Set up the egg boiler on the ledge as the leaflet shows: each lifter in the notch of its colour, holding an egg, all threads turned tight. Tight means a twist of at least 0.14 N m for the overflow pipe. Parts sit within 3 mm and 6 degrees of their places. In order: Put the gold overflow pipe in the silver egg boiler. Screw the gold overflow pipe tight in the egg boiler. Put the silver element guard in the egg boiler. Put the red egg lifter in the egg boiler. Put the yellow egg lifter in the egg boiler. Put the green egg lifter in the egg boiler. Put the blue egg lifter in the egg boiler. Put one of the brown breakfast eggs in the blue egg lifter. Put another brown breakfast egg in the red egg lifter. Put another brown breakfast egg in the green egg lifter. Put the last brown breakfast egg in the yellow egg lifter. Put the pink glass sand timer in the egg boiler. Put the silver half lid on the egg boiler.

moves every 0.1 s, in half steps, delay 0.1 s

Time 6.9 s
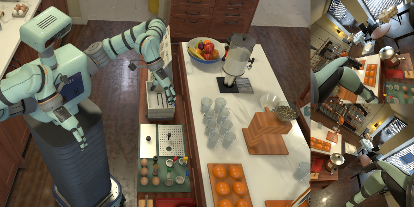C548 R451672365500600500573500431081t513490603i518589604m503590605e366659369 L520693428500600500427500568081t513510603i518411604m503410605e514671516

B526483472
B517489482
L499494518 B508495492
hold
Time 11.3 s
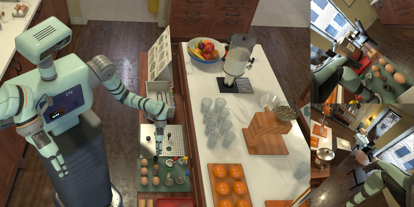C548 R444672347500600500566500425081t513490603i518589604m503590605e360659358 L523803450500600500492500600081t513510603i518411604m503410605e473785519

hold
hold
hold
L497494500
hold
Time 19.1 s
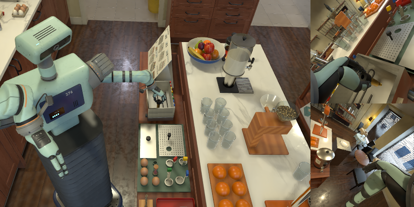C548 R443672348500600500566500425081t513490603i518589604m503590605e360659358 L526824546500600500404500526020t513476605i518443605m503444605e433772544

hold
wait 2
L501496499
hold
hold
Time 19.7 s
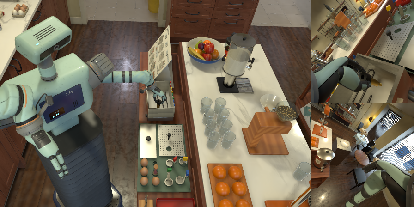C548 R443672348500600500566500425081t513490603i518589604m503590605e360659358 L527824545500600500404500526020t513476605i518443605m503444605e434772544

hold
L496504496e497498503
L493510493e494496503
L494512494e497494506
L497512497e500492508
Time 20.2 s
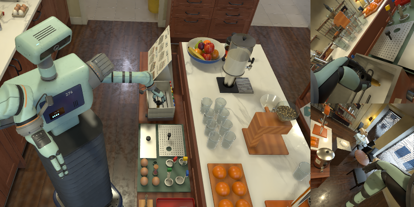C548 R443672348500600500566500425081t513490603i518589604m503590605e360659358 L526825545500600500404500527020t513476605i518443605m503444605e433772544

L499510501
L500508500
L500504497
L500500497
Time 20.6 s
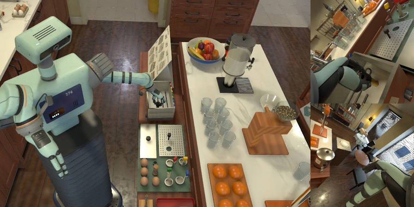C548 R443672348500600500566500425081t513490603i518589604m503590605e360659358 L526828545500600500404500526020t513476605i518444605m503443604e433771545

hold
hold
L499500499500544500500t501487496i500509498m501505499e522476535
L497500500500590500500t501486495i500509497e551458559
L499500501499604501500
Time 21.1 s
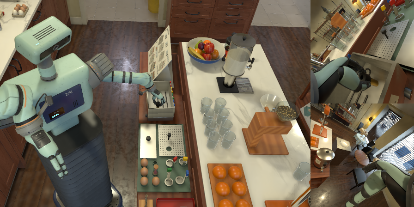C548 R443672347500600500566500425081t513490603i518589604m503590605e360659358 L526829545500600501412500548019t512476604i518444605m503443605e438766551

L499500501499604501500i499509497m501506498
L499498501500604500500e589484520
L499498501500606500500
L499498501500606503500
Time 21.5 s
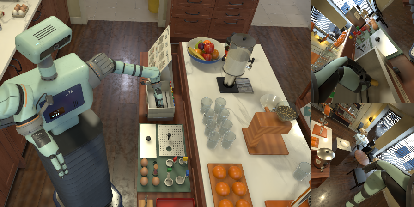C548 R444672348500600500566500425081t513490603i518589604m503590605e360659358 L525829545501600500473500596019t512476604i517445605m504443605e457761557

L499498501501604501500t503485496i500508498
L500498500501604501500
L500498500501606501500
L500498500501606501500
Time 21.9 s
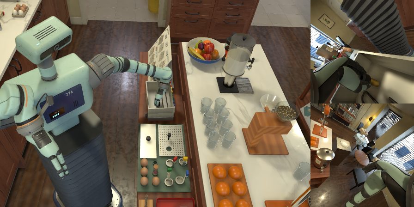C548 R444672348500600500566500425081t513490603i518589604m503590605e360659358 L526829546501600499551500586019t513477604i518445605m504444604e476758555

L499498501501604501500
L500498500503604500500
L500498500503606500500e520510483
L500498500501604501500
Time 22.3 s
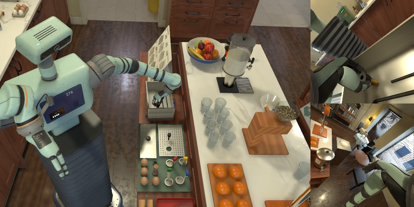C548 R444672347500600500566500425081t513490603i518589604m503590605e360659358 L526829546501600499597500523019t514476604i518445605m504444604e484758551

L500498500501604501500
L500498500501604499500e486502506
L500498500501604499500
L500498500500604500500
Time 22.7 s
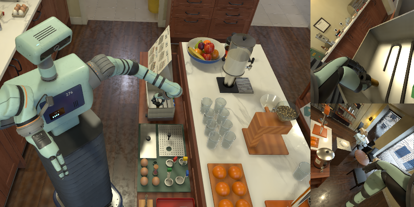C548 R444672347500600500566500425081t513490603i518589604m503590605e360659358 L527829546500600500584500445019t514476604i518445605m504444605e481759552

L499498499500596500500
L499498499500558500500
L500498500500518500500t500485496
hold
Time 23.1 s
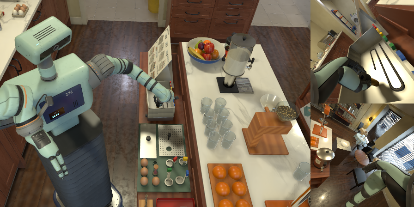C548 R443672347500600500566500425081t513490603i518589604m503590605e360659358 L527829545500600500542500409019t514476604i518444605m504444605e475760554

hold
Lt500489497i499506498m500504499
Lt500496499i500502499m500501499
Lt500501500i500499500m500499500
Lt501501500i500499500
Lt501502500i500498500m500498500
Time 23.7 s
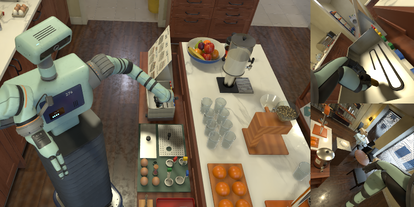C548 R444672347500600500566500425081t513490603i518589604m503590605e360659358 L527829545500600500542500409023t514478605i518443605m504442605e475760554

Lt500502500i500498500m500498500
Lt500503500i500497500m500497500
Lt500503500i500498500m500498500
Lt499503500
Li500499500
L497498500500494500500
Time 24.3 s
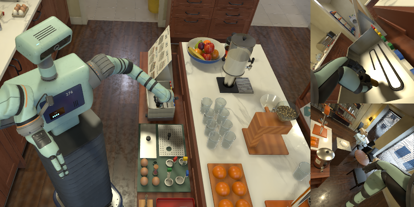C548 R444672347500600500566500425081t513490603i518589604m503590605e360659358 L527829545500600500542500409029t513482604i518440605m504439605e475760554

L497498500500456500500
L499498499499416499500
L500496497500400500500
L500496497500396500500
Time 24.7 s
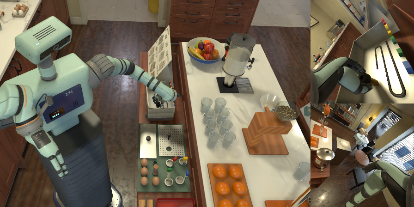C548 R443672347500600500566500425081t513490603i518589604m503590605e360659358 L527829545500600500576499435030t513482604i518439605m504439605e481759551

L499496499500396500500e527488496
L497494500500396500500
L499494499500396500500
L497496500500396500500
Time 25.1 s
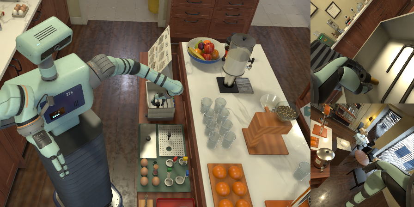C548 R444672348500600500566500425081t513490603i518589604m503590605e360659358 L527829545500600500600500510031t513482604i518439605m504439605e485756551

L497496500499396499500e473504513
L497496500499396499500
L497498500500398500500
L497498500500398500500
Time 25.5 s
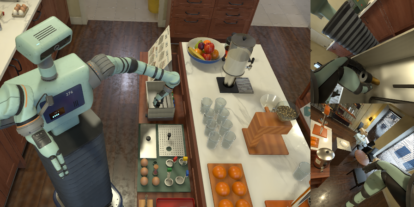C548 R444672348500600500566500425081t513490603i518589604m503590605e360659358 L527829545500600500562500579031t513482604i518439605m504439605e477757555

L496498501500396497500
L496498501500396497500
L496496501500396497500
L496498501501396499500e402518497
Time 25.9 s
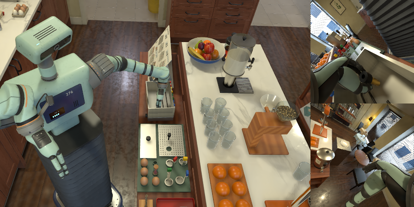C548 R444672348500600500566500425081t513490603i518589604m503590605e360659358 L527829545499600500486500599031t513482604i518439605m504439605e458759558

L497498500501398499500
L496496499500396497500
L496496499500396497500e416520471
L497496497501404496500
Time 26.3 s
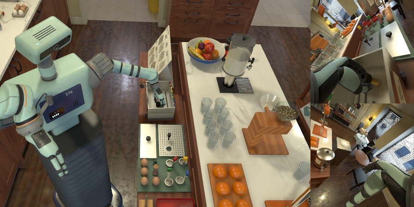C548 R443672348500600500566500425081t513490603i518589604m503590605e360659358 L526829546498600499419499559031t513482604i518439605m504439605e440763555

L500496497503442497500
L500496497503480497500
hold
Lt500497500i500501501m500502501
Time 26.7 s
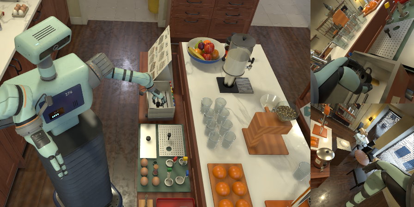C548 R443672347500600500566500425081t513490603i518589604m503590605e360659358 L526829545500600500403500526031t513482604i518439605m504439605e434766551

Lt500495500i500504501m500504501
Lt500495500i500504500m500504500
Lt500495500i500506500m500506500
Lt500501500i500502500m500506500
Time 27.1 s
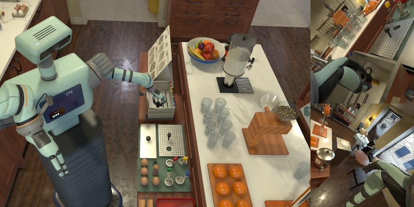C548 R443672348500600500566500425081t513490603i518589604m503590605e360659358 L526829546500600500403500526024t513479605i518442606m504443605e434766551

Lm500503500
Lt500491498i500506498m500502499
Lt501484496i499510497m500503498
L499496499500508500500t501485496i499508497
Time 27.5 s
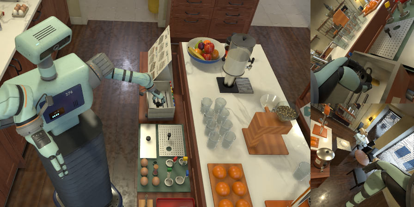C548 R444672347500600500566500425081t513490603i518589604m503590605e360659358 L526829545500600500403500526022t513479605i518444605m504445606e434766551

L499498499500544500500t501485496i499509498m500504498e526476531
L499498499499582501500t501485496e553466543
L500498500499598501500t501484495i500510497m500505498
L501498499500602500500t501483495i500512496m500506498
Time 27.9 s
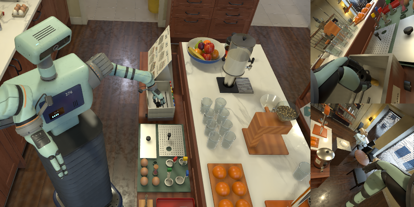C548 R443672348500600500566500425081t513490603i518589604m503590605e360659358 L526829545500600500423500563020t513477604i517444606m503445605e444760558

L501496499500604500500t502481494i500513496
L501496496500604500500m501507498
L501496496500602500500
L500496497501602501500t501480493
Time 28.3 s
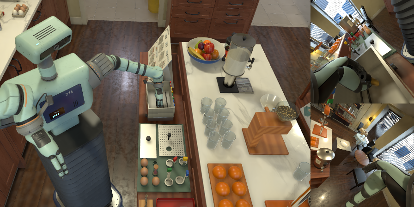C548 R444672348500600500566500425081t513490603i518589604m503590605e360659358 L526829545501600500490500600020t514477604i518445605m503446605e463757559

L499496496501602501500
L499496496501602501500
L499496496501604501500
L497496497501604501500
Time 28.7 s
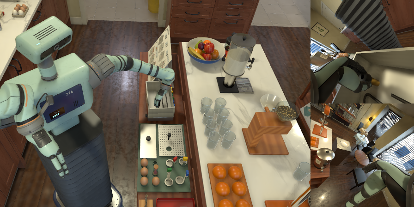C548 R444672348500600500566500425081t513490603i518589604m503590605e360659358 L526829545501600499563500578020t514478604i519445605m504446605e480755555

L497496497503602500500
L497496497503602500500e522508483
L497496497503602500500
L497496497503602500500
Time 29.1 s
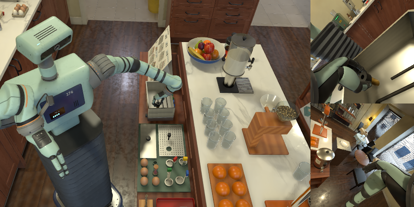C548 R444672348500600500566500425081t513490603i518589604m503590605e360659358 L526829545500600499599500510020t514478604i519445605m504446605e485756552

L496496499503604500500
L496496499501604499500t499480493e473518502
L496496499500602500500
L496496499501594499500
